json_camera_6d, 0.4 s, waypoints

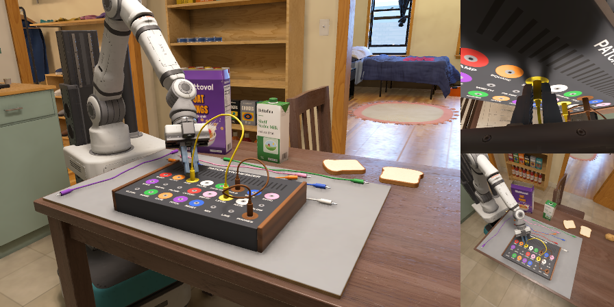R -97 41 908, 17 90 -39, 96 -7 25, 10. Base. Camera 392, -3 -95 -30
{"arm": {"position": [-0.097, 0.041, 0.908], "rotation": [-0.203, 0.424, 0.883, 0.965, -0.069, 0.255], "gripper": 0.010}, "base": [0.000, 0.000, 0.000]}

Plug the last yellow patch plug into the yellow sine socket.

{"arm": {"position": [-0.097, 0.040, 0.908], "rotation": [-0.204, 0.419, 0.885, 0.965, -0.068, 0.254], "gripper": 0.022}, "base": [0.000, 0.000, 0.000]}
